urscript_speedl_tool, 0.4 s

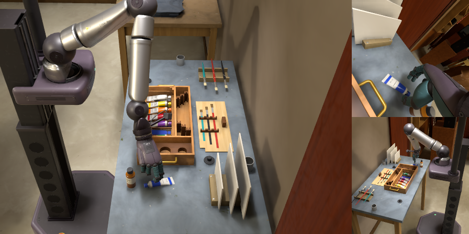R -57 1036 851, -2 100 1, 41 1 -91, 47, tips 15 16 124, 24 78 126, 6 78 125, -10 40 66, -22 39 59. Base. Camera 1108, 1 67 74, 100 -2 0

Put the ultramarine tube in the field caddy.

speedl(in_tool([-0.002, 0.004, 0.032, 0.00, 0.00, 0.07]), a=5)
rq_move(130)
set_thumb([0.000, 0.000, 0.000])
set_index([0.000, 0.000, 0.000])
set_middle([0.000, 0.000, 0.000])
set_ring([0.000, 0.000, 0.000])
set_little([0.000, 0.000, 0.000])
set_base([0.000, 0.000, 0.000])
